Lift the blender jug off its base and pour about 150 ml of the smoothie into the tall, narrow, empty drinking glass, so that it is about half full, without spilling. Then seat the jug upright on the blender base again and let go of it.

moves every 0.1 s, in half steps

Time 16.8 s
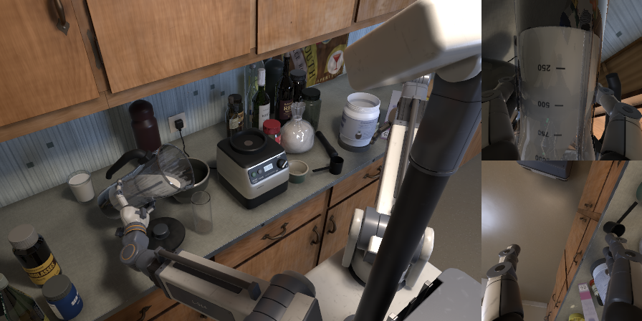C538 R625675491500600500419500559126t500425646i512574647m488574647e618624469 L411690455476493597442421480101t500555647i512437646m488436646e446686383

hold
hold
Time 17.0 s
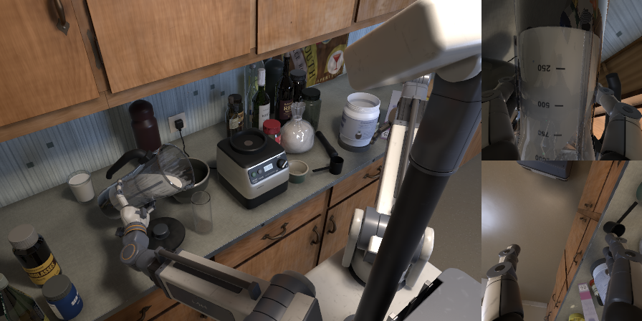C538 R625675491500600500419500559126t500425646i512574647m488574647e618624469 L411690455476493597442421480101t500555647i512437646m488436646e446686383

hold
hold
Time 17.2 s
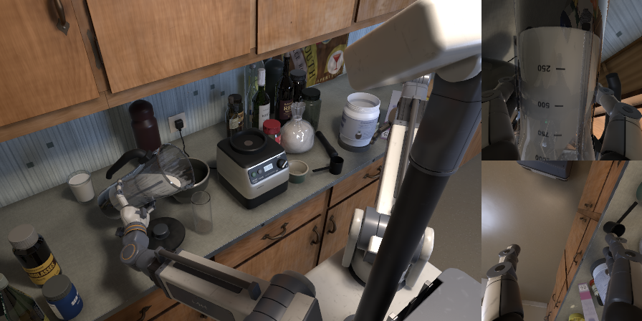C538 R625675491500600500419500559126t500425646i512574647m488574647e618624469 L411690455476493597442421480101t500555647i512437646m488436646e446686383

L503490499
L504490499
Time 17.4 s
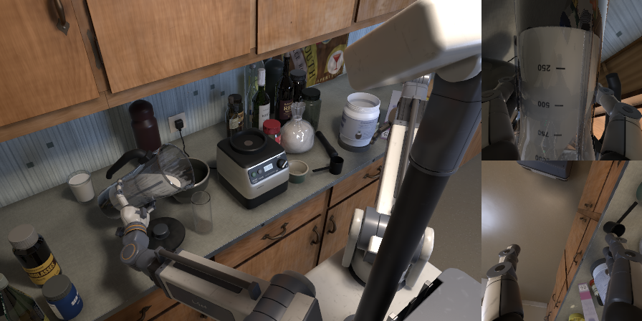C538 R625675491500600500419500559126t500425646i512574647m488574647e618624469 L411690456476493597442421480101t500555647i512437646m488436646e446686383

hold
L503490499
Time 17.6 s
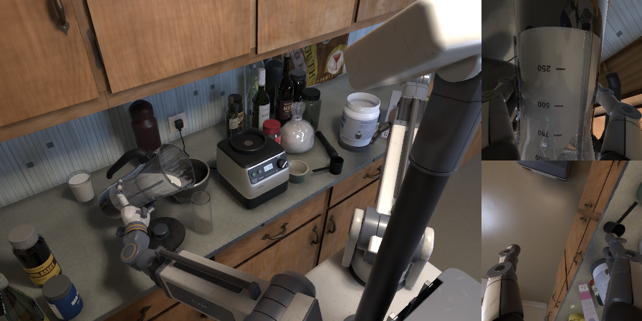C538 R625675491500600500419500559126t500425646i512574647m488574647e618624469 L412690456476493597442421480101t500555647i512437646m488436646e446686383

hold
hold
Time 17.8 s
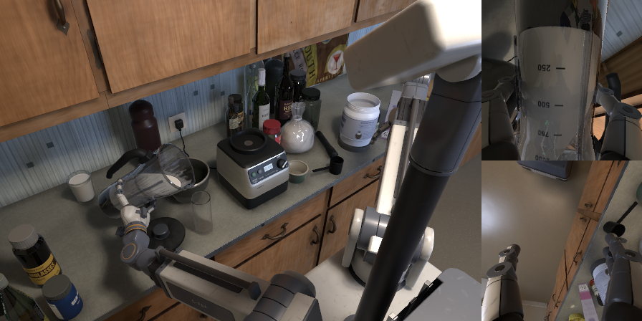C538 R625675491500600500419500559126t500425646i512574647m488574647e618624469 L411690456476493597442421480101t500555647i512437646m488436646e446686383

L503490497502500501500
L503492497
